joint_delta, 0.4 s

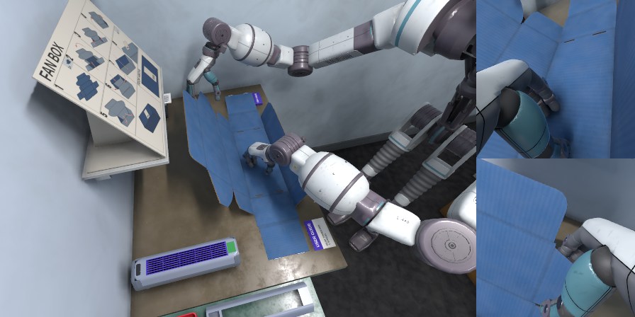R joints 42 47 12 96 54 -93 21, 676 -564 199, -9 32 -94, 95 -27 -18, 56, tips 21 20 153, 30 97 154, 6 95 155. L joints 83 11 -83 91 57 -54 5, 604 -274 23, -1 0 -100, -28 96 0, 49, tips 21 -24 154, 29 -93 155, 6 -93 154. Torso joints 474. Base. Camera 967 204 846, -29 -54 -79, -86 51 -3

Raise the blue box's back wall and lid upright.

R341463658703511510561498t500501500i500500501m500499500 L494501498495493510498498t500498499i500498500m500500500 B500500500
